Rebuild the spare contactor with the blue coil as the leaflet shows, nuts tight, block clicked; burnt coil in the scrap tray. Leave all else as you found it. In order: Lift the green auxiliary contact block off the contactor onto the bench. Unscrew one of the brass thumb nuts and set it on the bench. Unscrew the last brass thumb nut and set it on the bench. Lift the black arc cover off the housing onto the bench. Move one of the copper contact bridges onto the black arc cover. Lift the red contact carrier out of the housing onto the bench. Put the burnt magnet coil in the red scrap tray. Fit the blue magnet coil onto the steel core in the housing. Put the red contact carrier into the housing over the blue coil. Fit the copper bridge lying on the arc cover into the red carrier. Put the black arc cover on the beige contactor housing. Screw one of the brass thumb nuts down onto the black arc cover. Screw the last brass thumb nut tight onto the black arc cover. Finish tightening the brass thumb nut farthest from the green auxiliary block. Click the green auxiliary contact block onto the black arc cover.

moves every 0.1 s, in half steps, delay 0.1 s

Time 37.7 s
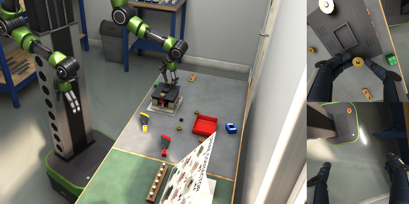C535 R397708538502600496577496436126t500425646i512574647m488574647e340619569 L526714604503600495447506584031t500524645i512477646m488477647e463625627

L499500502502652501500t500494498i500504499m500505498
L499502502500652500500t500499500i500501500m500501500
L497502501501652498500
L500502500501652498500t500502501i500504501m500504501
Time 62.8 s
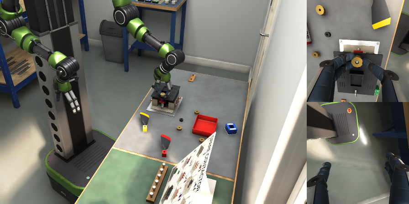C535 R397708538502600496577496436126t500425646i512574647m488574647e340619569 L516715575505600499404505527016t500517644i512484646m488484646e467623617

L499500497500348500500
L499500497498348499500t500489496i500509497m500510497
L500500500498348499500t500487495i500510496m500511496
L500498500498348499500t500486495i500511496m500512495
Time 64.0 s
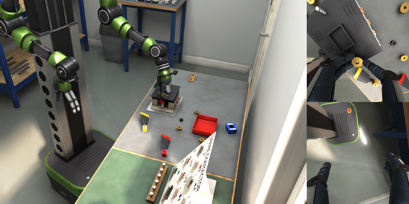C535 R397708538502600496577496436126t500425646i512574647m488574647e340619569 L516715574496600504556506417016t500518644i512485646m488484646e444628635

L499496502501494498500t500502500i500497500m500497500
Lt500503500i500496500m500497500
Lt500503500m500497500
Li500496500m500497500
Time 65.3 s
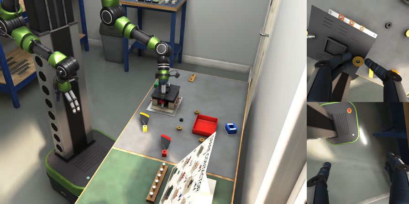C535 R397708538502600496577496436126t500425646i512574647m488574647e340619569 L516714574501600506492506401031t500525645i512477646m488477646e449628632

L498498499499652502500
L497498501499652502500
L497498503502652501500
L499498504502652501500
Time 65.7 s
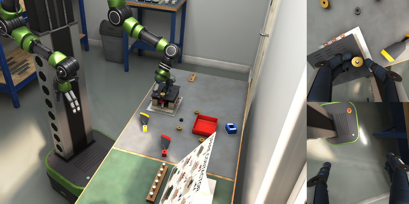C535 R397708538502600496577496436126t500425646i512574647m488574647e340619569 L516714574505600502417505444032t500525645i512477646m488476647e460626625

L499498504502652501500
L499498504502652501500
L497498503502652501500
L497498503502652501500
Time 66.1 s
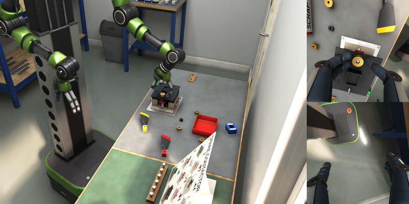C535 R397708538502600496577496436126t500425646i512574647m488574647e340619569 L516714575506600498405506529032t500525645i512477646m488476647e466623618

L499498502502652501500
L499498502502652501500
L499498502503652499500
L499498502503652499500t500499499m500502499
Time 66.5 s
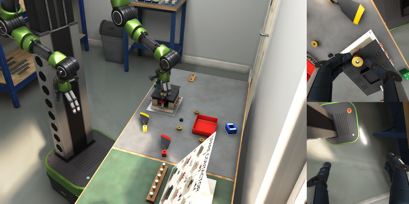C535 R397708538502600496577496436126t500425646i512574647m488574647e340619569 L516714575501600494474506596032t500525645i512477646m488476647e462624616

L499500502503652499500t500494498i500504499m500506498
L501502503503652499500t500499500i500501500m500502499
L501502503500652500500t500494499i500505499m500505499
L499502502500652500500t500503501i500503501m500503501
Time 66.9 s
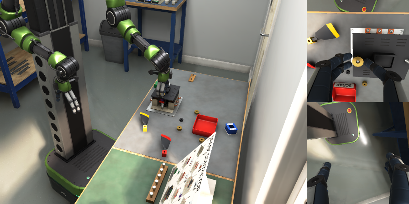C535 R397708538502600496577496436126t500425646i512574647m488574647e340619569 L516714574497600496559505581026t500522645i512478646m488479646e453627624

L500500500500652500500t500503501i500503501
L500500500499634497500i500503501m500503501
L502498501499588497500t500500501i500501500m500500501
L501498503497522497500t500493498i500504498m500504498
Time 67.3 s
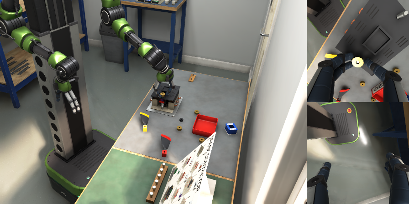C535 R397708538502600496577496436126t500425646i512574647m488574647e340619569 L516715574494600500598506518025t500524645i512482647m488482647e447628630

L499500502498448499500t500486496i500509497m500509497
L499500504498392499500t500483493i500512495m500512495
L499498502500360500500
L499498504501350498500t500486495i500511497m500512496
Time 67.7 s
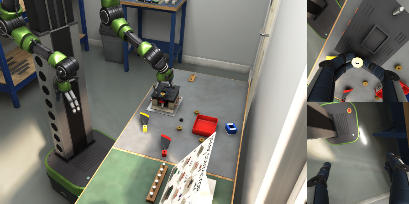C535 R397708538502600496577496436126t500425646i512574647m488574647e340619569 L516715575495600498596506528017t500519644i512484645m488484646e448628630

L497498503503348499500i500511497
L497498503502348501500
L497498503502346501500i500511496
L497498501501346503500
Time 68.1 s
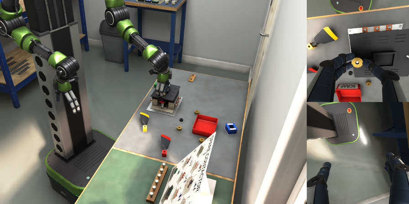C535 R397708538502600496577496436126t500425646i512574647m488574647e340619569 L516715575499600494529506596016t500518644i512485646m488484646e458625619

L496498500501348503500
L496498500499348502500
L496498500499348502500
L496498500499346502500
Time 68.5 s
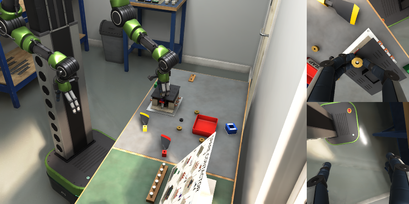C535 R397708538502600496577496436126t500425646i512574647m488574647e340619569 L516715575503600495453506588016t500518644i512485646m488485646e464623616

L496498499499346502500
L498500499499346502500
L498500499497348501500
L498500499497346501500
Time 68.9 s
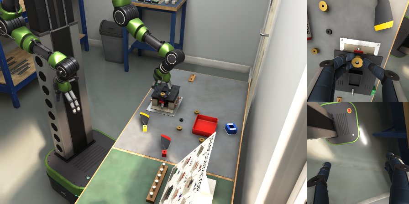C535 R397708538502600496577496436126t500425646i512574647m488574647e340619569 L516715574506600501400506508016t500518644i512485646m488485646e465624620

L498500499496346500500
L498500499496346500500
L498500499496346500500
L500500500498346499500
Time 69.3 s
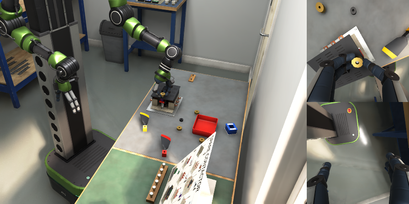C535 R397708538502600496577496436126t500425646i512574647m488574647e340619569 L516715574504600505424506435016t500518644i512485646m488485646e459626626

L500500500498346499500
L500500500496352499500
L499500502497366497500
L499500502497378497500
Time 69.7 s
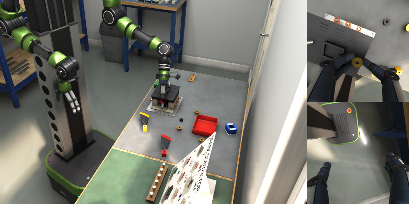C535 R397708538502600496577496436126t500425646i512574647m488574647e340619569 L516715574499600507502507400016t500518644i512485646m488485646e449628632

L500498500497406497500t500493498i500506498m500506498
L498496499497444497500t500499500i500500501m500499500
L498494499499476497500t500501500i500498500m500498500
Lt500503500i500498500m500498500
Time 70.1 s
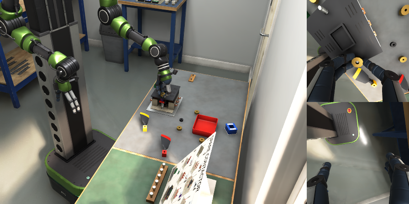C535 R397708538502600496577496436126t500425646i512574647m488574647e340619569 L516714574497600504557506418018t500519644i512484646m488484646e444628635

Lt500503500i500497500m500497500
Li500497500m500497500
L499498502
Lt500499500i500497500m500497500
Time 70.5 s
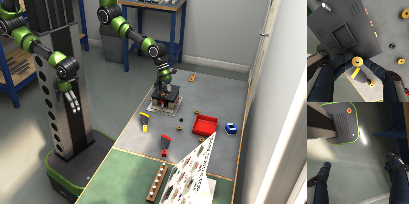C535 R397708538502600496577496436126t500425646i512574647m488574647e340619569 L516714574497600504560505420024t500522645i512481647m488481646e443628636

L499500502500506500500t500501500i500497500m500497500
L499500502500534500500m500497500
L500500500500568500500t500502501i500498500
L498498499500600500500t500502501
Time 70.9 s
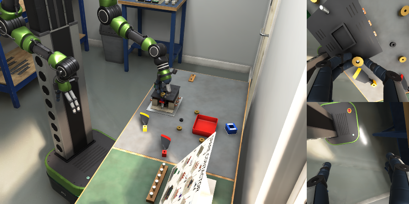C535 R397708538502600496577496436126t500425646i512574647m488574647e340619569 L516714574497600505552506415029t500523645i512477647m488477646e443628635

L498498499498624499500
L498498499497640501500
L498498499497648501500
L498498499499652502500
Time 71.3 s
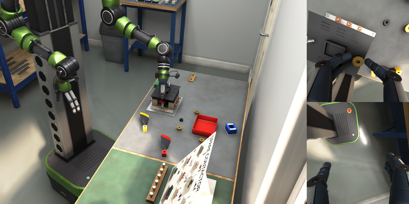C535 R397708538502600496577496436126t500425646i512574647m488574647e340619569 L516714574501600506483506402031t500525646i512476647m488477647e448628632

L497498501499652502500
L497498501499652502500
L497498501502652501500
L497498503502652501500
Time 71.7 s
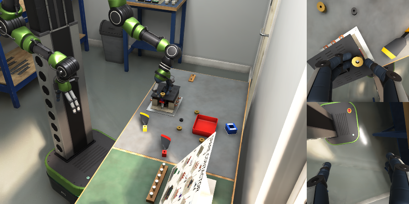C535 R397708538502600496577496436126t500425646i512574647m488574647e340619569 L516714574505600502408506462031t500525646i512476647m488477647e462625624

L499498504502652501500
L499498504501652503500
L499498502502652501500
L497498503502652501500
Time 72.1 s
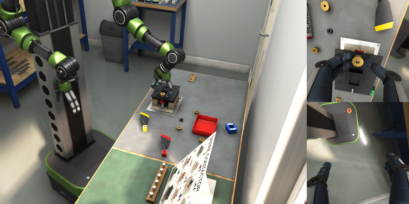C535 R397708538502600496577496436126t500425646i512574647m488574647e340619569 L516714575505600498408506538031t500525646i512476647m488477647e466623618

L499498502502652501500
L499498504502652501500
L499498502502652501500
L499498502503652499500t500498500i500501500m500501500
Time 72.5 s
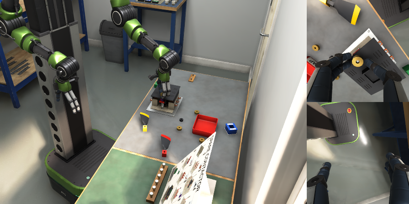C535 R397708538502600496577496436126t500425646i512574647m488574647e340619569 L516714575501600495472506596031t500525646i512476647m488477647e464623616

L499500502501652498500t500495498i500504499m500504499
L499502502501652498500t500498500i500501500m500501500
L499502502501652498500t500501500
L500502500501652498500t500497501i500504501m500504501
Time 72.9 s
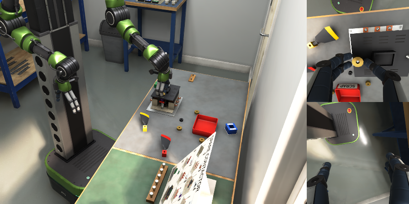C535 R397708538502600496577496436126t500425646i512574647m488574647e340619569 L516714574496600496566506575027t500522645i512478646m488478646e453627624

L502500501501652498500m500504500
L502500501501636498500t500496500i500505500m500505500
L502498501499592497500t500499499i500501499m500501499
L499498502499530497500t500495498i500503498m500503499
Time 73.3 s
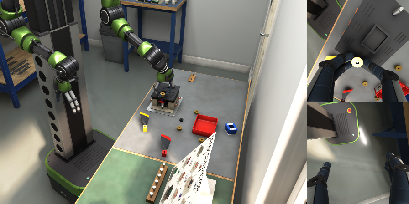C535 R397708538502600496577496436126t500425646i512574647m488574647e340619569 L516715574495600500599505511021t500520646i512482647m488482647e447628631

L499500504498454499500t500490496i500507497m500507497
L499500504498396499500t500488496i500509497m500509497
L499500504500362500500
L497498503500352500500m500509497
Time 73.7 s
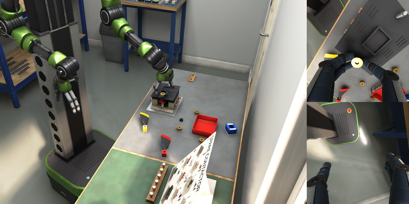C535 R397708538502600496577496436126t500425646i512574647m488574647e340619569 L516715575495600498593505536018t500518645i512484646m488483646e448628630

L497498503502348501500t500489496
L497498503502348501500
L497498501502348501500
L496498500502348501500
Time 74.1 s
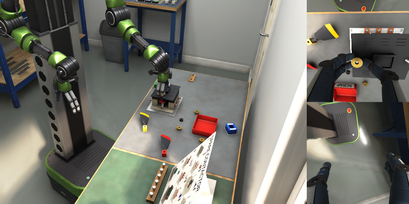C535 R397708538502600496577496436126t500425646i512574647m488574647e340619569 L516715575500600494520506598018t500518644i512484646m488483646e458625619

L496498500501346503500
L496498500499346502500
L497498501499348502500
L496498499499348502500
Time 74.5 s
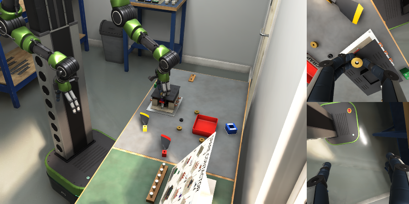C535 R397708538502600496577496436126t500425646i512574647m488574647e340619569 L516715575504600496445506583018t500518644i512484646m488483646e464623616

L498498499499348502500
L498498499497346501500
L498498499497346501500
L499498497497346501500
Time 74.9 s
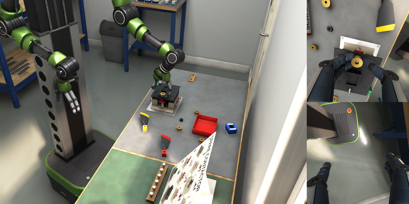C535 R397708538502600496577496436126t500425646i512574647m488574647e340619569 L516715574506600500401506510018t500518645i512484646m488483646e466623618

L501500498497346501500
L500500500496346500500
L500500500496346499500
L500498500496346499500
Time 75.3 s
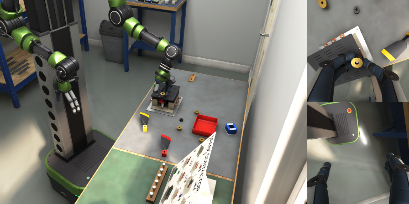C535 R397708538502600496577496436126t500425646i512574647m488574647e340619569 L516715574504600505430506429018t500518644i512484646m488483646e459626626

L502500501498346499500
L502498501496350499500
L501496503497364497500
L499494502497378497500
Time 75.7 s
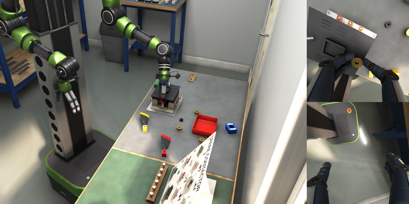C535 R397708538502600496577496436126t500425646i512574647m488574647e340619569 L516715574498600506511507401018t500518645i512484646m488483646e449628632

L500494500497402497500
L500494500497440497500
hold
L500496500499492497500
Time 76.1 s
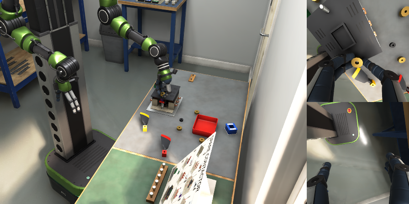C535 R397708538502600496577496436126t500425646i512574647m488574647e340619569 L516714574497600504559505419018t500518645i512484646m488483646e443628635

Lt500493498i500504499m500506498
hold
hold
L499480502
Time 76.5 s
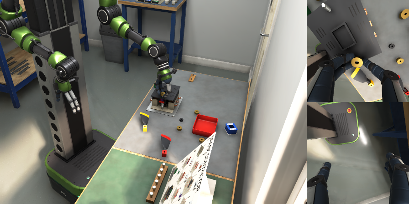C535 R397708538502600496577496436126t500425646i512574647m488574647e340619569 L516714574497600504560505420018t500518645i512483646m488483646e443628636

L500462506
L507446533500502500500
L514446563502506501500
L526462606502508501500t500491497i500506498m500508497
